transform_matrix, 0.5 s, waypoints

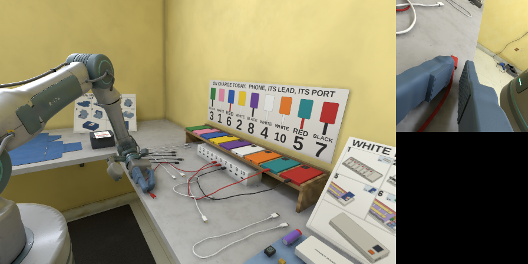R 313 315 21, 37 -88 -30, -86 -45 24, 12. Base. Camera 357 -332 426, 20 94 -28, 98 -20 4
matrix: 0.341 -0.862 0.375 0.313 -0.167 -0.448 -0.878 0.315 0.925 0.237 -0.297 0.021; gripper: 0.012
base: 0.000 0.000 0.000

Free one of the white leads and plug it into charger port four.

matrix: 0.378 -0.751 0.542 0.341 -0.095 -0.613 -0.784 0.306 0.921 0.245 -0.303 0.050; gripper: 0.016
